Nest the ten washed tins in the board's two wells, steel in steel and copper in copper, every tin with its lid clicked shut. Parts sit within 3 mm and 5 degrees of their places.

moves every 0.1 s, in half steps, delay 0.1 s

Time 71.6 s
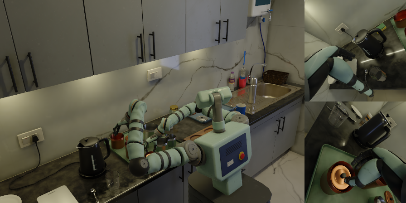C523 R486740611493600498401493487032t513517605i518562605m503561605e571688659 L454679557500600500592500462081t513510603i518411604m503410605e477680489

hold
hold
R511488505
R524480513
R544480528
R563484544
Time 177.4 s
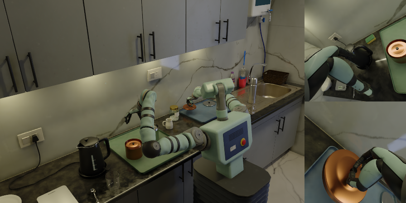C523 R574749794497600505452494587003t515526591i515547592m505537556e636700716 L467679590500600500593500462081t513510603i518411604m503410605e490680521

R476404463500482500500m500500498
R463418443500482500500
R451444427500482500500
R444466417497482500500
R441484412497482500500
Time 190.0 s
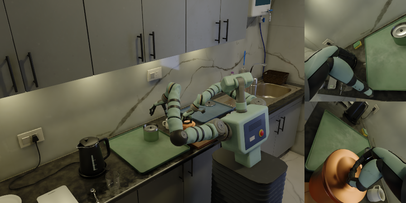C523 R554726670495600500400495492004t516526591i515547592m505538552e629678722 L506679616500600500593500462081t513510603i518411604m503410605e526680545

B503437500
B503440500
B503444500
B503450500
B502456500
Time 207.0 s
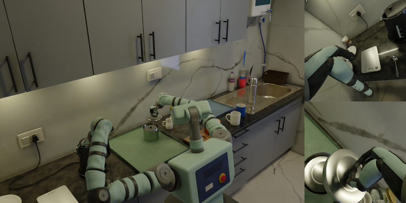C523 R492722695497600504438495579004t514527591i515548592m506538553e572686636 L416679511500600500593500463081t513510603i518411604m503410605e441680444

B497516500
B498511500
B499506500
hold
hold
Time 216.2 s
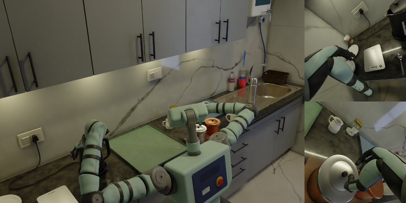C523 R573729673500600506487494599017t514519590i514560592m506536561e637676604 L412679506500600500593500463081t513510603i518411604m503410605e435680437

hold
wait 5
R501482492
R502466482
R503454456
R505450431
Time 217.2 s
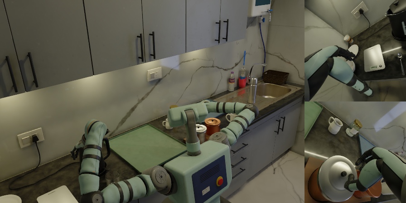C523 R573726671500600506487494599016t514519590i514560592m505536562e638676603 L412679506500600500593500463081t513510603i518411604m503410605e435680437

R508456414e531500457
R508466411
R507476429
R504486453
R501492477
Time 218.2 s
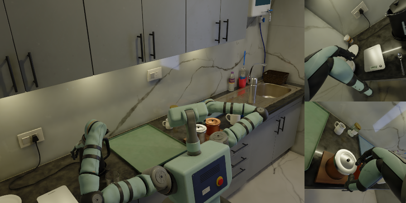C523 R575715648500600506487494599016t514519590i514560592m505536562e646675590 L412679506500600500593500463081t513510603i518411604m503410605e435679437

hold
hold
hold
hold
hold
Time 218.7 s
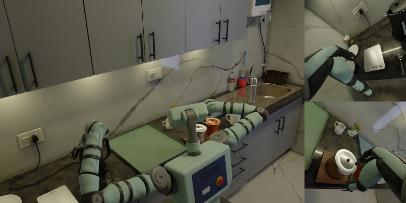C523 R575715648500600506487494599016t514519590i514560592m505536562e646675590 L412679506500600500593500463081t513510603i518411604m503410605e435679437

hold
hold
hold
hold
hold
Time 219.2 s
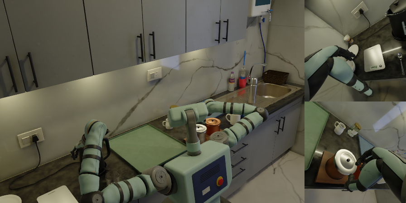C523 R575715648500600506487494599016t514519590i514560592m505536562e646675590 L412679506500600500593500463081t513510603i518411604m503410605e435679437

done
